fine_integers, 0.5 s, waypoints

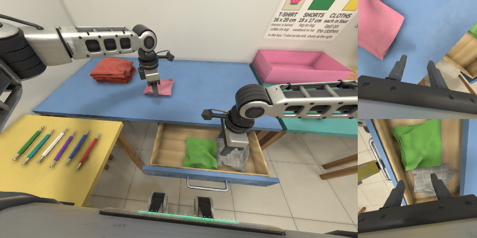R 321 -134 833, 0 2 -100, 100 0 0, 58. L 535 150 882, 5 0 -100, -93 -36 -5, 47. Base. Head 5 52. Camera 115 6 1226, 61 5 -79, 9 -100 0
32080,-13395,83275,-22173,-22063,-171,5800,53459,14979,88159,-25630,17610,-593,4675,0,0,0,865,9078

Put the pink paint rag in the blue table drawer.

32081,-13393,83274,-22169,-22059,-171,5800,62202,17301,82482,-21834,21897,-904,4675,-9,5,0,865,9072
